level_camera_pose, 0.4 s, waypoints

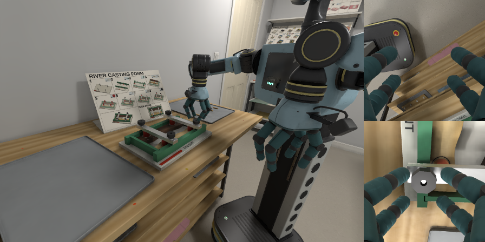R 74 258 671, 0 100 0, -81 0 58, 32, tips 19 -23 131, 19 25 131, -19 22 131, -19 -25 132. L 223 205 292, 0 100 0, -98 0 -17, 56, tips 19 36 131, 19 -36 131, -19 -36 131, -19 36 131. Base. Camera 376, 1 39 92, 100 -4 0
R519564418500600500419500558032t500500500i500500500m500500500r500500500 L556551323500600500402500483056t500500500i500500500m500500500r500500500 B500500500

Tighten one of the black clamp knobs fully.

R516555432500600500419500558045t500492500i500505500m500508500r500495500
